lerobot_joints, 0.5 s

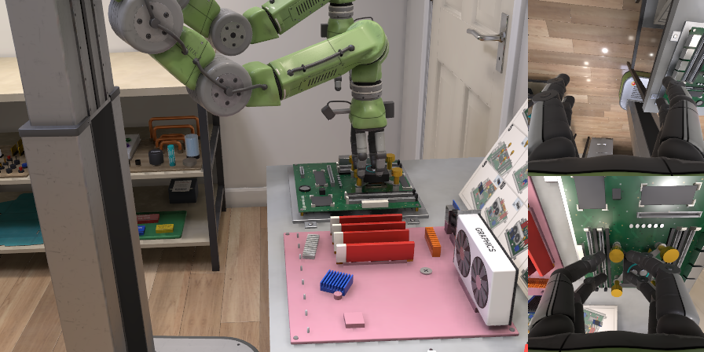R joints -29 7 23 72 133 127 69, 478 12 72, 3 -3 -100, -9 100 -3, 29, tips 18 -22 147, 18 22 147, -18 22 147, -18 -23 146. L joints 24 -11 50 79 72 -161 145, 435 356 168, 0 0 -100, 13 -99 0, 126, tips 18 74 147, 18 -74 147, -18 -74 147, -18 74 147. Torso joints 788. Base. Camera 368 -1186 588, -8 91 -41, 100 7 -4
{"right_j1.pos": -29.0, "right_j2.pos": 7.3, "right_j3.pos": 22.8, "right_j4.pos": 72.3, "right_j5.pos": 132.9, "right_j6.pos": 126.5, "right_j7.pos": 68.6, "right_grip.pos": 23, "right_thumb_x.pos": 18.0, "right_thumb_y.pos": -22.4, "right_thumb_z.pos": 146.7, "right_index_x.pos": 18.4, "right_index_y.pos": 22.3, "right_index_z.pos": 146.9, "right_middle_x.pos": -18.4, "right_middle_y.pos": 22.2, "right_middle_z.pos": 146.7, "right_ring_x.pos": -18.4, "right_ring_y.pos": -22.6, "right_ring_z.pos": 146.2, "left_j1.pos": 24.1, "left_j2.pos": -11.3, "left_j3.pos": 49.6, "left_j4.pos": 78.9, "left_j5.pos": 71.5, "left_j6.pos": -161.0, "left_j7.pos": 145.0, "left_grip.pos": 100, "left_thumb_x.pos": 18.4, "left_thumb_y.pos": 74.0, "left_thumb_z.pos": 146.6, "left_index_x.pos": 18.4, "left_index_y.pos": -74.1, "left_index_z.pos": 146.5, "left_middle_x.pos": -18.4, "left_middle_y.pos": -74.1, "left_middle_z.pos": 146.5, "left_ring_x.pos": -18.4, "left_ring_y.pos": 74.1, "left_ring_z.pos": 146.5, "t1.pos": 787.8, "forward.pos": 0.0, "left.pos": 0.0, "turn_left.pos": 0.0}

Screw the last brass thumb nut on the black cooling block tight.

{"right_j1.pos": -31.1, "right_j2.pos": 2.7, "right_j3.pos": 29.4, "right_j4.pos": 69.6, "right_j5.pos": 135.4, "right_j6.pos": 123.3, "right_j7.pos": 6.0, "right_grip.pos": 23, "right_thumb_x.pos": 18.0, "right_thumb_y.pos": -22.9, "right_thumb_z.pos": 146.7, "right_index_x.pos": 18.4, "right_index_y.pos": 22.4, "right_index_z.pos": 146.9, "right_middle_x.pos": -18.4, "right_middle_y.pos": 22.0, "right_middle_z.pos": 146.8, "right_ring_x.pos": -18.4, "right_ring_y.pos": -22.2, "right_ring_z.pos": 146.2, "left_j1.pos": 24.1, "left_j2.pos": -11.3, "left_j3.pos": 49.6, "left_j4.pos": 78.9, "left_j5.pos": 71.5, "left_j6.pos": -161.0, "left_j7.pos": 145.0, "left_grip.pos": 100, "left_thumb_x.pos": 18.4, "left_thumb_y.pos": 74.0, "left_thumb_z.pos": 146.6, "left_index_x.pos": 18.4, "left_index_y.pos": -74.1, "left_index_z.pos": 146.5, "left_middle_x.pos": -18.4, "left_middle_y.pos": -74.1, "left_middle_z.pos": 146.5, "left_ring_x.pos": -18.4, "left_ring_y.pos": 74.1, "left_ring_z.pos": 146.5, "t1.pos": 787.8, "forward.pos": 0.0, "left.pos": 0.0, "turn_left.pos": 0.0}
